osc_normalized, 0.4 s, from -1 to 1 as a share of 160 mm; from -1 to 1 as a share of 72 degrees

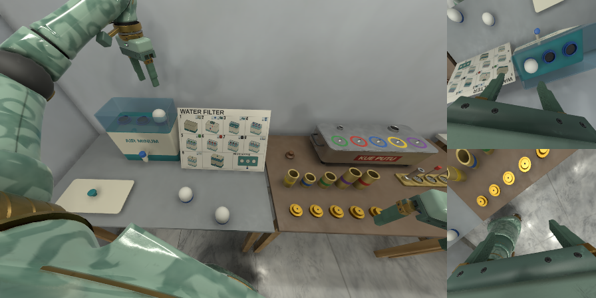R 384 -318 270, 0 0 -100, 0 -100 0, 110. L 510 484 417, 2 1 -100, 21 98 1, 69. Base. Head 24 48. Camera 135 31 639, 61 27 -74, 41 -91 0

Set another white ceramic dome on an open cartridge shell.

[0.000, 0.000, 0.000, 0.000, 0.000, 0.000, -1.00, -0.248, -0.460, -0.374, -0.005, 0.004, 0.426, -0.25, 0.000, 0.000, 0.000, 0.000, 0.000]
